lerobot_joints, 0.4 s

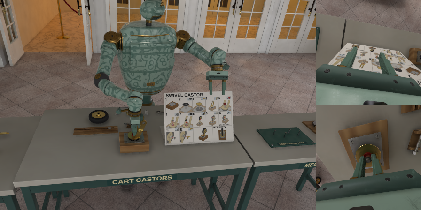R joints 60 23 -56 67 93 -116 -12, 547 -203 90, -2 -1 -100, -99 11 2, 18. L joints 61 40 -37 101 92 -118 -113, 568 259 301, 49 -10 -86, -19 -98 0, 60. Torso joints 421. Base. Camera 1600 -437 902, -82 28 -50, 29 95 6
{"right_j1.pos": 59.8, "right_j2.pos": 22.8, "right_j3.pos": -56.4, "right_j4.pos": 66.5, "right_j5.pos": 93.2, "right_j6.pos": -115.7, "right_j7.pos": -12.0, "right_grip.pos": 17, "left_j1.pos": 60.8, "left_j2.pos": 40.2, "left_j3.pos": -36.8, "left_j4.pos": 101.3, "left_j5.pos": 92.5, "left_j6.pos": -118.0, "left_j7.pos": -113.4, "left_grip.pos": 55, "t1.pos": 421.1, "forward.pos": 0.0, "left.pos": 0.0, "turn_left.pos": 0.0}

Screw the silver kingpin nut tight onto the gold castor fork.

{"right_j1.pos": 60.5, "right_j2.pos": 21.9, "right_j3.pos": -57.0, "right_j4.pos": 64.8, "right_j5.pos": 92.9, "right_j6.pos": -115.3, "right_j7.pos": 5.7, "right_grip.pos": 9, "left_j1.pos": 60.7, "left_j2.pos": 40.1, "left_j3.pos": -36.7, "left_j4.pos": 100.9, "left_j5.pos": 92.3, "left_j6.pos": -117.8, "left_j7.pos": -113.8, "left_grip.pos": 55, "t1.pos": 421.0, "forward.pos": 0.0, "left.pos": 0.0, "turn_left.pos": 0.0}
